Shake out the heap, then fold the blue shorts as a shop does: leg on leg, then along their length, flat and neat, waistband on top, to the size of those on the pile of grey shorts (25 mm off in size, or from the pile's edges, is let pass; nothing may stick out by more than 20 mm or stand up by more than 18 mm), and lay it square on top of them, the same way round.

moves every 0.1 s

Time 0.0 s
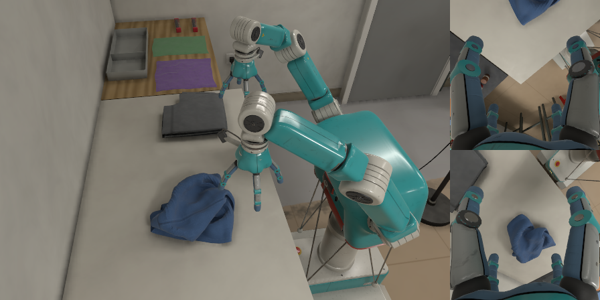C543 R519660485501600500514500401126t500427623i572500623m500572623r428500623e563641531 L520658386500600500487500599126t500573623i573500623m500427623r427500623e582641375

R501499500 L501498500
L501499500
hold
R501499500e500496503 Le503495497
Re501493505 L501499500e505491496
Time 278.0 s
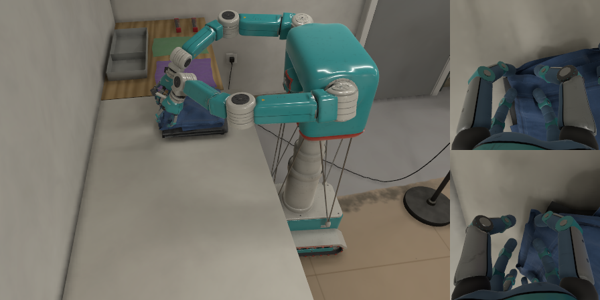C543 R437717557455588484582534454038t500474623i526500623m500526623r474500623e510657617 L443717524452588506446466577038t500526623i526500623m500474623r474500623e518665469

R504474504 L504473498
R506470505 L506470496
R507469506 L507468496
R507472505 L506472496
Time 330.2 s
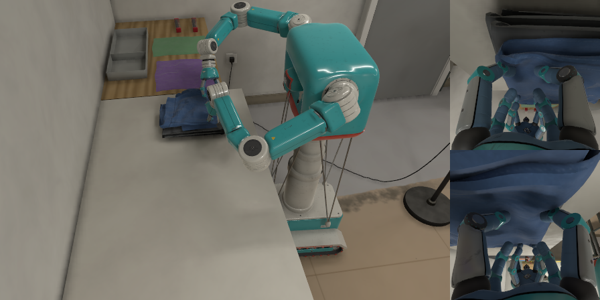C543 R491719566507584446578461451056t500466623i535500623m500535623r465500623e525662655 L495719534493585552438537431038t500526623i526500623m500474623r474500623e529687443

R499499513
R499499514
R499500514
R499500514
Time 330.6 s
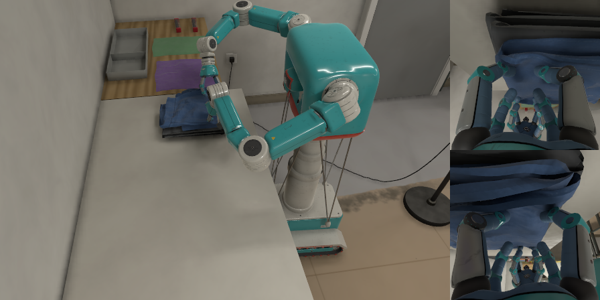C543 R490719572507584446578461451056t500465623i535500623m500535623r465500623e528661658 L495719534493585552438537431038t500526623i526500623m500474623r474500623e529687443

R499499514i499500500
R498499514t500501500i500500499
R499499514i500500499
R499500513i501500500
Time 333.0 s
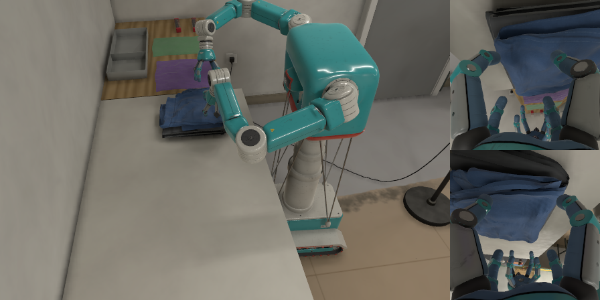C543 R485705582501588453587475456117t500435624i565500624m500565624r436500624e532654663 L494707531489589544429523434096t500556624i554500624m500446624r446500624e525677443

R495492500504494508500m500513499r487500499 L498491495494506506500t500519500i523500499m500477499r477500499
R495492500505494508500t500495499 L499491496494506506500
R495491500505494508500 L499491496493506507500t500506500
R495491500505494508500t500499500i501500500 L498490495493506507500
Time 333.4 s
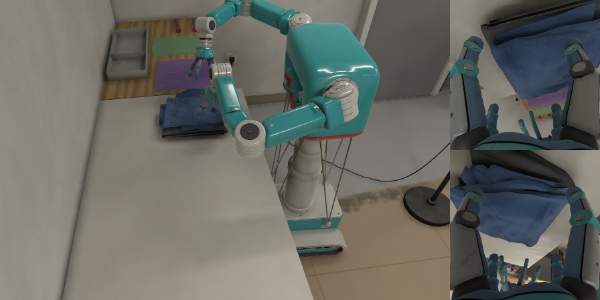C543 R483702582495591459592488463126t500427623i572500623m500573623r427500623e531651661 L493703529484592536421510439126t500572624i573500623m500427623r427500623e524672443

R495492500505494509500 L498490495493507507500
R494492500505494509500t500501500 L498490494493507506500
R494491500505493509500t500501500e498491496 L498490494493506507500
R494491500505493509500 L498491495493506507500
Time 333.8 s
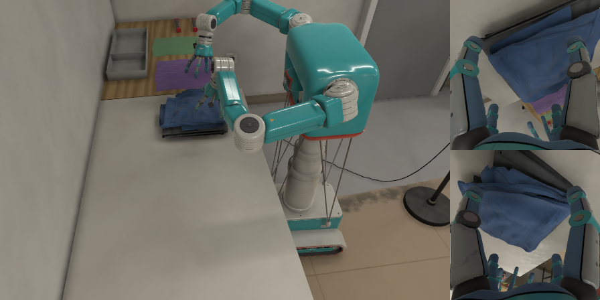C543 R480699583487593465596503473126t500427623i573500623m500573623r427500623e530648660 L491700526477593528415496447126t500573624i573500623m500427623r427500623e523667444

R495491500505494509500 L499491495493507507500
R495491500504494508500 L498490495493507507500
R495492499504494508500 L498490495493506507500
R494492499505494509500 L499491495493506506500
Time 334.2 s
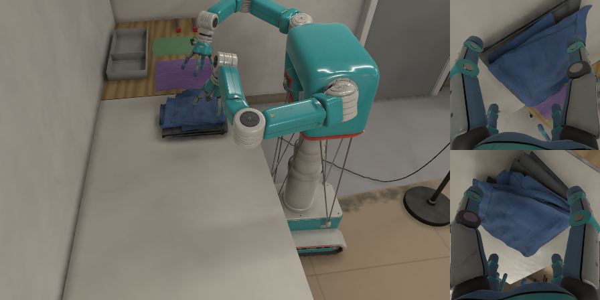C543 R477696583478593469597517482126t500427623i573500623m500573623r427500623e529646659 L490696524471593521412482456126t500573624i573500623m500427623r427500623e522662444

R495492500505494508500 L499491495494506506500
R495491501505494508500 L498491495494506506500
R495492500504494508500 L498491495494506506500
R496492500504494508500 L499491496494506506500
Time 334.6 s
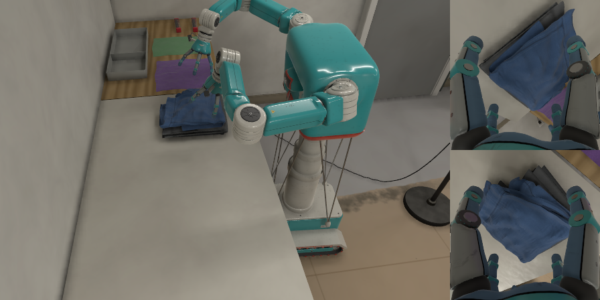C543 R474693583470591473595529492126t500427623i573500623m500573623r427500623e529644658 L489693522464592515410471467126t500573624i573500623m500427623r427500623e522658444

R496493500504495507500 L499492496494505506500
R496493500504495507500 L499492496494505506500
R496493500504495506500 L499492496494505505500
R497494500503496506500 L499493496495505504500
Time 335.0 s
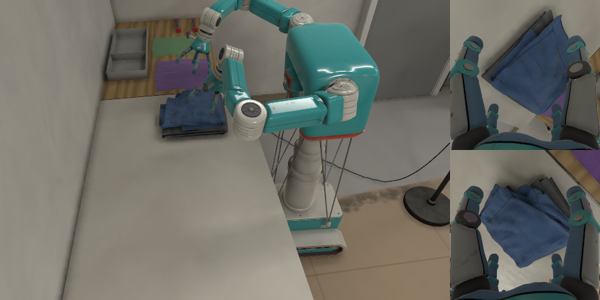C543 R472691583463590476592539501126t500427623i573500623m500573623r427500623e529643658 L488690520458590510411461477126t500573624i573500623m500427623r427500623e522655444

R498496500502497504500 L500495498
L501498499499501501500
hold
R501498500
R502498501 L502498499
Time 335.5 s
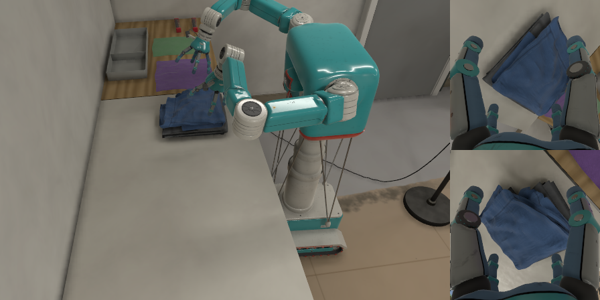C543 R471690583461589476591541504126t500427623i573500623m500573623r427500623e529643658 L488689519457590510411459479126t500573624i573500623m500427623r427500623e523654444

R503497504499500501500 L506497494501501501500
R505497508498499501500 L511496488502503501500
R507496510498497501500 L515496484502504502500
R508496511498497501500 L516495482502504502500
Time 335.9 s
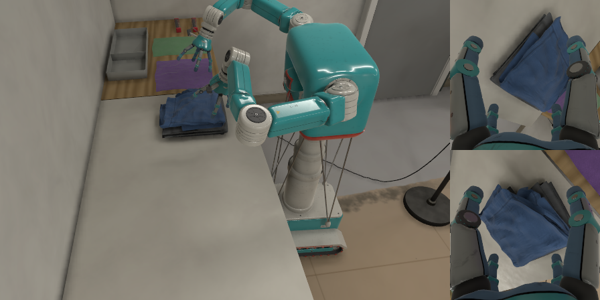C543 R473689586460588473591542505126t500427623i573500623m500573623r427500623e532643661 L492688514455588514411458482126t500573624i573500623m500427623r427500623e525654438

R508496512498497502500 L517495481502504502500
R508495512498497502500 L518495481502505501500
R508495512498497501500 L519495480502505501500
R508496513497497501500 L518494479502505502500
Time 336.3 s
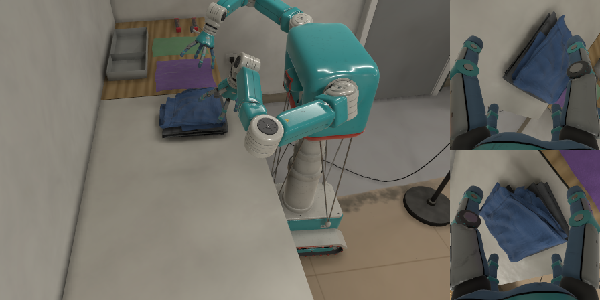C543 R476688591460586469589544507126t500427623i573500623m500573623r427500623e538642667 L499687506454587520411456487126t500573624i573500623m500427623r427500623e531654427

R508496513497497502500 L518495479502505502500
R508495513497497502500 L519495480503505502500
R508496513498497501500 L518495480503505502500
R508496512498497502500 L518495480502505501500
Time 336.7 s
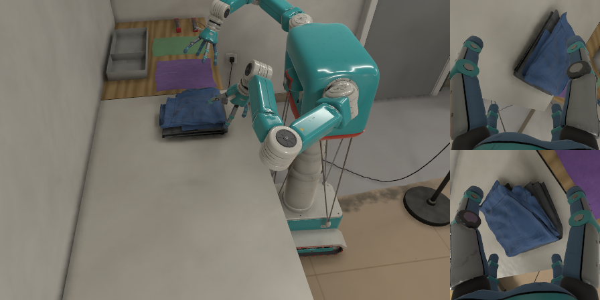C543 R479687597459584464588547510126t500427623i573500623m500573623r427500623e545642672 L507685497453584526412454492126t500573624i573500623m500427623r427500623e541655414

R507496511498497502500 L517495481502504501500
R507496511498497501500 L516495482502504501500
R507496511498498501500 L515496483502504501500e531491479
R506496510498498501500 L513496485502504501500e529493482
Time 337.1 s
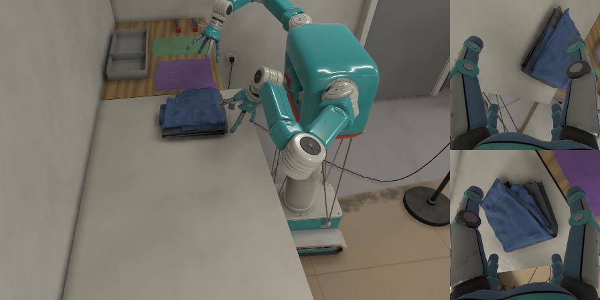C543 R482686601459582460586549511126t500427623i573500623m500573623r427500623e552641676 L513684489454583532412453496126t500573624i573500623m500427623r427500623e554652405

L508496491501502501500e518495490
R501498501 L503498497e506497497
Le500500500
hold
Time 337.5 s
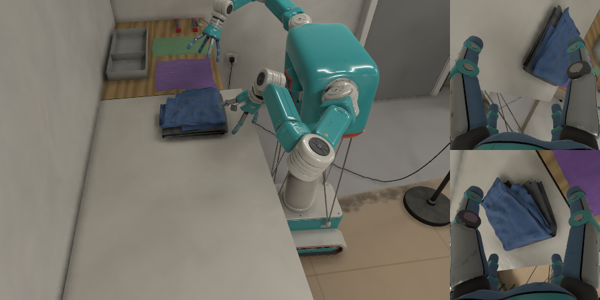C543 R482685602459581459586549512126t500427623i573500623m500573623r427500623e554641677 L515683488454582533412452497126t500573624i573500623m500427623r427500623e558651402

Rt500504500i496500500m500496500r504500500 L500499501t500495499i495500500m500505500r504500500
R497499496500502500500t500512500i488500500m500488500r512500500 L493499504498502501500t500488499i487500500m500512500r512500500
R492501491499505499500t500512500m500488500r512500500 L485500508496505501500i487500500m500512500r512500500
R489502488499506498500t500510500i490500500m500489500r511500500 L481501510494506501500t500490500i488500500m500511500r511500500
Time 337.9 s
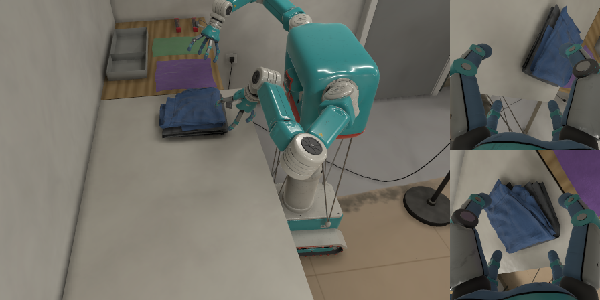C543 R480686600458582460587549508109t500439623i562500624m500561624r439500624e551642675 L510683490455583531413451503110t500562623i560500623m500439623r439500624e554652404

R489501488500506498500t500507500i490500500m500489500r511500500 L481502510494505502500t500493500i488500500m500511500r511500500
R489501488500506499500t500505500i489500500m500489500r511500500e483499489 L481501510494506502500t500494500i488500500m500511500r511500500
R489502488500507499500t500505500i490500500m500489500r511500500 L480501511494506502500t500495500i488500500m500511500r511500500
R489501487500507499500t500505500i490500500m500489500r511500500 L479502512494506502500t500494500i488500500m500511500r511500500
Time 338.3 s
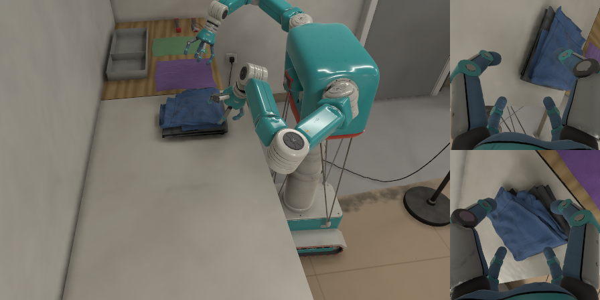C543 R475687594456583464589546499090t500446623i550500624m500549623r451500624e544642671 L502685495455585528415450515090t500554623i547500623m500451623r451500624e545654411

R489502487499507498500t500507500i489500500m500489500r511500500 L479503512494506502500t500493500i488500500m500511500r511500500
R488502487499507498500t500508500i489500500m500488500r512500500 L479502511494507502500t500491500i488500500m500512500r512500500
R488503487500507498500t500509500i488500500m500488500r512500500 L479502512493507502500t500491500i488500500m500512500r512500500
R488503487500507499500t500509500i488500500m500488500r512500500 L479503512493507502500t500491500i488500500m500512500r512500500
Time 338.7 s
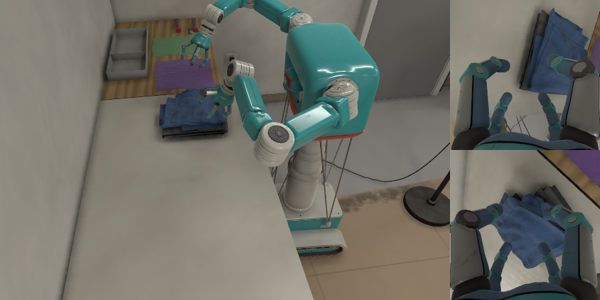C543 R469689589455584468589544490068t500455624i538500624m500536624r464500624e536643665 L492686500456586524418450528066t500544623i534500623m500464624r464500624e537655419

R488504486499507499500t500509500i487500500m500488500r512500500 L478503512493507502500t500488500i495500500m500511500r512500500
R488504486499508498500t500512499i494500499m500494499r506500499 L478503512493507502500t500488500i495500500m500506500r506500500
R488503486500508498500t500512499i494500499m500495499r505500499 L478503513493507502500t500488500i496500500m500505500r505500500
R488504486500508498500t500507500i497500499 L478503513493507502500t500497499i494500499m500506498r506500498
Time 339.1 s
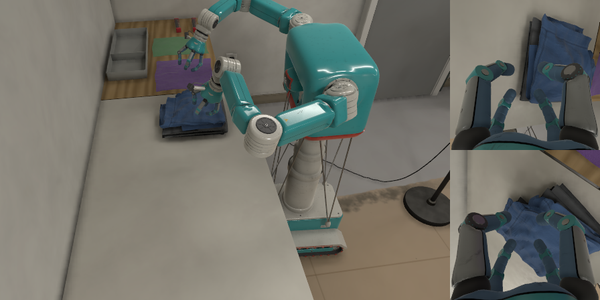C543 R464691583455585473589541479046t500469623i528500623m500527623r473500623e529645658 L482688505456588519423452542044t500530623i527500623m500473624r473500624e531655427

R488504486499508498500t500506498i486500496m500486496r514500496 L478504513493507502500t500489496i480500492m500520492r520500492
R488505486499508498500t500502500i498500500m500499500r501500500 L478504513493508503500t500498499i497500499m500504499r504500499
R488505486500508499500t500507499i492500498m500492498r508500498 L477504513493508503500t500488496i487500494m500513494r514500494
R489505486500508499500t500516494i482500491m500482491r518500491 L478505513493508502500t500502503i510500504m500490504r490500504
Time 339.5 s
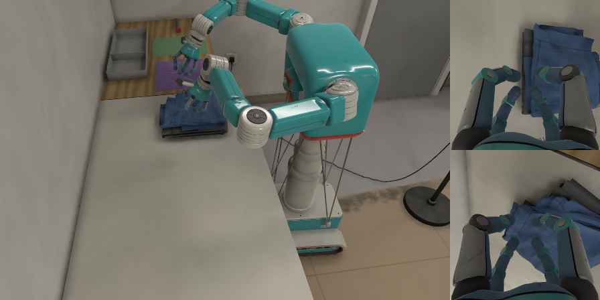C543 R458694577454586478587538468032t500475622i521500621m500520621r480500621e523647650 L472691510455588514430455555024t500522620i515500619m500485619r485500619e526655436

R489505486500508498500t500500501i501500501m500501501r498500501 L478505513492508502500t500501502r491500503
R489505486499508498500t500496502i509500503m500509503r491500503 L478505512492507503500m500489504
R489505486499508498500 L479505512493507503500
R489505487500507498500 L479505512493508502500
